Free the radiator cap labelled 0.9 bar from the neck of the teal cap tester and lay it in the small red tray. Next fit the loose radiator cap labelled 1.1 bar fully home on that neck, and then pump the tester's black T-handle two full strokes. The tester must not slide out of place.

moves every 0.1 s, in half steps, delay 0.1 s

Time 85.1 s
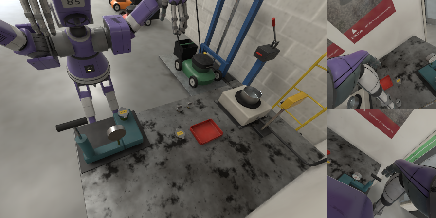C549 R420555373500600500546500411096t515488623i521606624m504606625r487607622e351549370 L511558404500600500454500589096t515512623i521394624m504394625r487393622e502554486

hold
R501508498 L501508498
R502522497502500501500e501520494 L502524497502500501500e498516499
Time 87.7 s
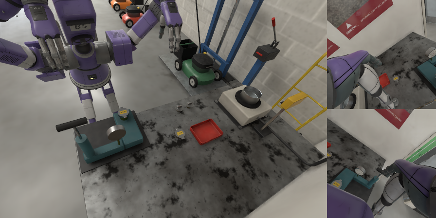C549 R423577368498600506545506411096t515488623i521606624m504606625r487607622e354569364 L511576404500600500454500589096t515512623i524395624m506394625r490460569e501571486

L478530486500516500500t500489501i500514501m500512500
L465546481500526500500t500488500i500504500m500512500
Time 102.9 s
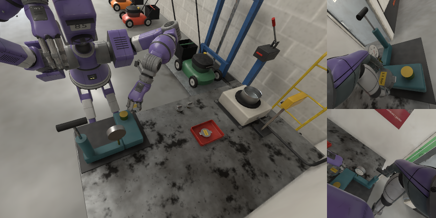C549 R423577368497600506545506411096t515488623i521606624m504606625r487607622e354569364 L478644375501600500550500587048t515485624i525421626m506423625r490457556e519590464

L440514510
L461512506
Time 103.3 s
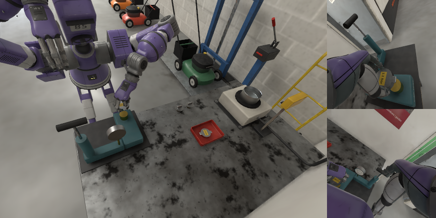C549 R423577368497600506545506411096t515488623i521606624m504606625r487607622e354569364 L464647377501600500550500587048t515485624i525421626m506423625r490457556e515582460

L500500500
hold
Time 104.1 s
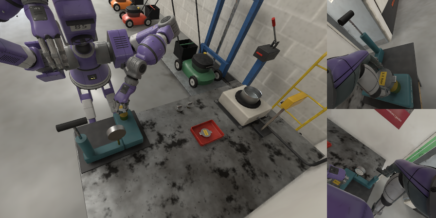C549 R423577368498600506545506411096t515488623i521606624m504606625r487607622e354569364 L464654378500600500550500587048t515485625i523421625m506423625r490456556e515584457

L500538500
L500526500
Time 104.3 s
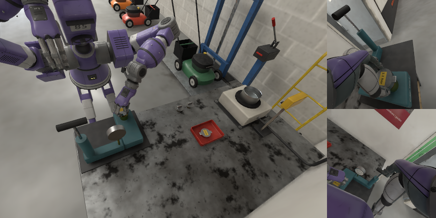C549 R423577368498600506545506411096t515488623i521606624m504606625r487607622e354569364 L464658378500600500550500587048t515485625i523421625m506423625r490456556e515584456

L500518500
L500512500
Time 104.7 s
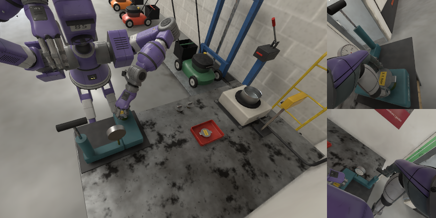C549 R423577368498600506545506411096t515488623i521606624m504606625r487607622e354569364 L464662378500600500550500587048t515485625i523421625m506423625r490456556e515584455

hold
L501506503
L501500503
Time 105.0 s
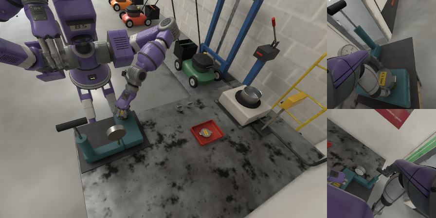C549 R423577368498600506545506411096t515488623i521606624m504606625r487607622e354569364 L464662377500600499550500587048t515485624i523421625m506423625r490456556e515584454

L501498503
L501496503
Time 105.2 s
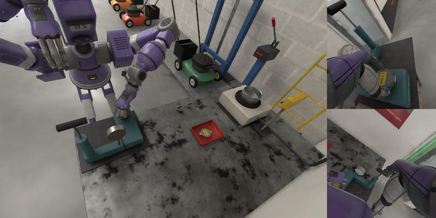C549 R423577368498600506545506411096t515488623i521606624m504606625r487607622e354569364 L464662377500600500550500587048t515485624i523421625m506422625r490456556e515584455

hold
L499496502
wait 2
L499498502t502475495i499514498m500512497
L501500503t500499500i500501500m500501500
Lt500501500i500499500m500499500
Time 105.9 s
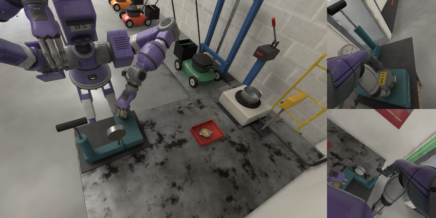C549 R423577368498600506545506411096t515488623i521606624m504606625r487607622e354569364 L464662377500600500550500587050t515485625i524420626m506422626r490456556e515584455

Lt500501500i500499500m500499500
Lt500502500i500499500m500499500
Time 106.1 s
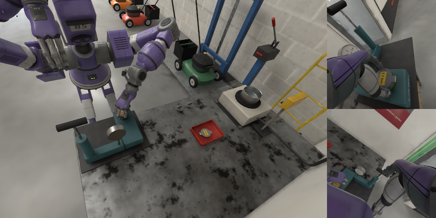C549 R423577368498600506545506411096t515488623i521606624m504606625r487607622e354569364 L464662378500600500550500587053t515487625i524418626m506420626r490456556e515584455

Lt500502500i500498500m500498500
Lt500508500i500492500m500492500r500502504
Lt500506500i500491500m500491500r500503506
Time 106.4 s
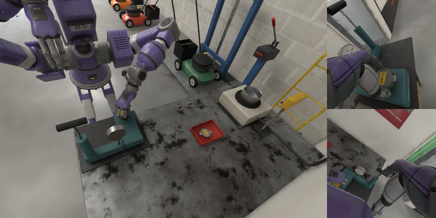C549 R423577368498600506545506411096t515488623i521606624m504606625r487607622e354569364 L464662378500600500550500587056t515488625i524417626m506418626r490457556e515584455

Lt500503500i500495500m500495500r500503507
R501500498 L498498499t500499500i500502500m500501500r500501505
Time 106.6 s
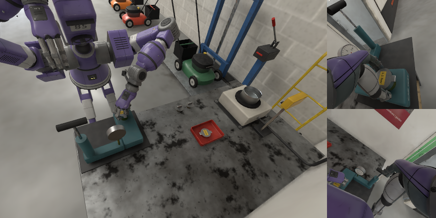C549 R423577368498600506545506411096t515488623i521606624m504606625r487607622e354569364 L464662378500600500550500587068t515493625i524409626m506411626r490459562e515584455

R503506488497500498500 L500488500i500505500m500504500r500500504
R507512474493500496500 L502472501t500505500i500498500m500497500
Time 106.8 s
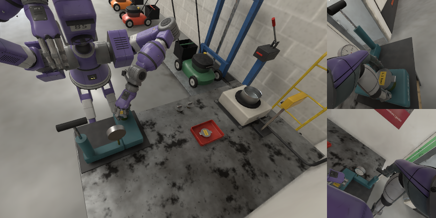C549 R423577367498600505545506411096t515488623i521606624m504606625r487607622e354569364 L464662378500600500550500587065t515492625i524411626m506413626r490460564e515584455

R511520455487500494500 L507454504t500509500i500493500m500492500
R516528437482500491500 L517442511r500500501
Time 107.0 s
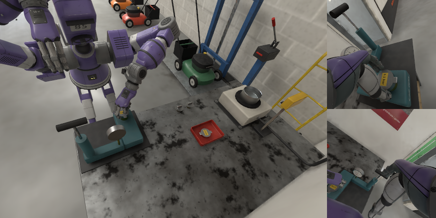C549 R424579364500600502546502411096t515488623i521606624m504606625r487607622e354571363 L465658378500600500550500587068t515494625i524411626m506412626r490460565e515584456

R519534425479500489500 L533436523
R521536417475500487500 L546436536
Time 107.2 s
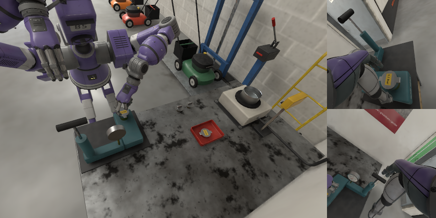C549 R426583353504600492545491411096t515488623i521606624m504606625r487607622e351576359 L468649380500600500550500587080t515501625i524406626m506406626r490460566e517586465

R521538414475500487500e474538477 L557442545
R522540412475500487500 L564450549
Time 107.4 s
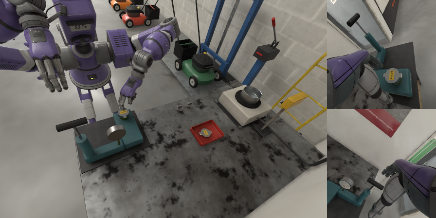C549 R428586346508599485545484412096t515488623i521606624m504606625r487607622e350578357 L472644384500600499550501587080t515501625i524406626m506406626r490460566e518588469

R522540412473500486500 L558460543
R522540412473500486500 L549468535
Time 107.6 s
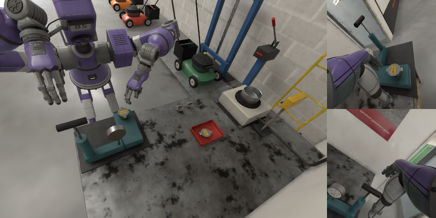C549 R431590336512596476544473414096t515488623i521606624m504606625r487607622e347582355 L479639389500600499550501587081t515501625i524406626m506406626r490460566e519594477

R518534422477500488500 L534478526
R516530432480500490500 L524486518
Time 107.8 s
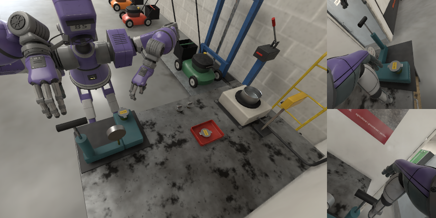C549 R433595327516593468543464417096t515488623i521606624m504606625r487607622e346587352 L484636393500600499550501587081t515501625i524406626m506406626r490460566e520598482

R513522449484500492500 L513492510
R508516468490500494500
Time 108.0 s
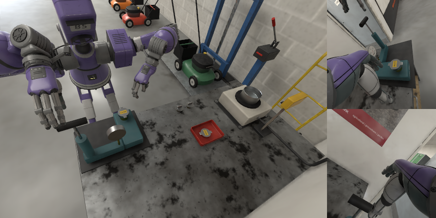C549 R435598318520590460541455420096t515488623i521606624m504606625r487607622e344592350 L486635394500600499550500587081t515501625i524406626m506406626r490460566e520601484

R504508486
R500502496
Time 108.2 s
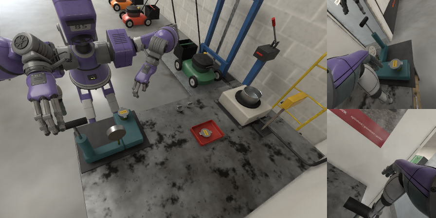C549 R436599316521589459541454421096t515488623i521606624m504606625r487607622e344594349 L486635394500600500550500587081t515501625i524406626m506406626r490460566e520601484

hold
hold
Rt505503501i500503499
